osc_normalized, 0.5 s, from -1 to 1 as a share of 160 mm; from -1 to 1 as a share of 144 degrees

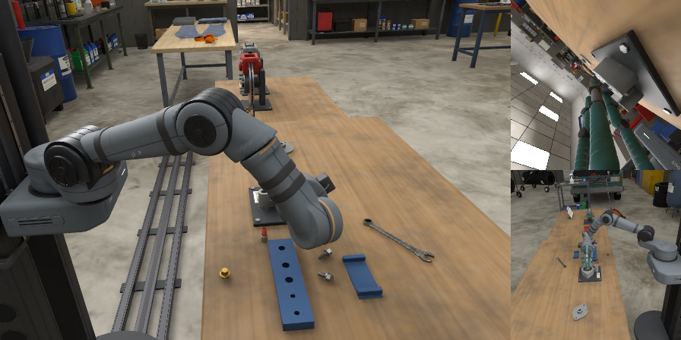R 571 -2 77, 0 97 -25, 0 -25 -97, 28. Base. Camera 438 -808 525, 6 89 -46, 100 -8 -3

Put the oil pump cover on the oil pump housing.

[0.001, -0.005, 0.211, -0.008, -0.001, -0.002, 0.27, 0.000, 0.000, 0.000]
